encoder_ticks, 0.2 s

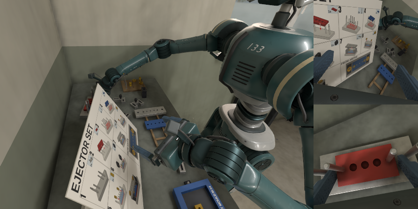R joints 73 26 -99 48 -115 36 40, 709 -258 888, 59 -1 -81, -1 -100 0, 109. L joints 1 42 6 128 -97 63 -12, 429 189 1093, 52 -75 -40, -71 -64 28, 110. Torso joints 483. Base. Camera 484 504 1424, -14 -80 -58, -99 12 7
2878,2345,923,2597,738,2462,2501,109,2062,2525,2118,3500,948,2765,1912,110,483,0,0,2048

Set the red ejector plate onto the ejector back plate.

2889,2365,919,2638,722,2475,2526,110,2060,2525,2120,3502,949,2765,1912,110,483,0,0,2048
